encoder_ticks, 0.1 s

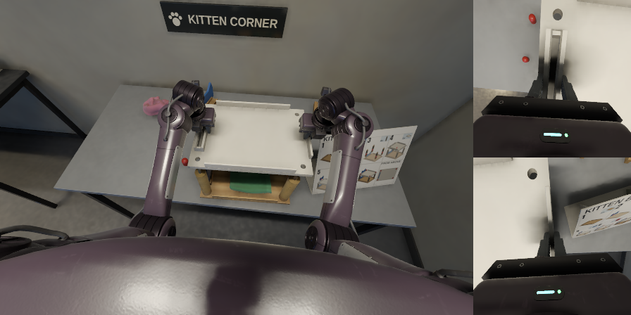R joints 22 -6 12 91 -46 -100 34, 578 -208 325, 26 1 -97, 2 -100 0, 8. L joints 18 -2 -2 96 -18 -99 21, 570 178 325, 25 1 -97, 2 -100 0, 34. Torso joints 943. Base. Camera 123 10 879, 52 5 -85, 10 -100 0
2296,1976,2185,3088,1521,912,2430,8,2251,2020,2020,3136,1842,920,2293,34,943,0,0,2048

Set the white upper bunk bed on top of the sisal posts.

2297,1977,2187,3088,1520,913,2428,0,2254,2020,2019,3135,1843,918,2293,0,944,-8,6,2050
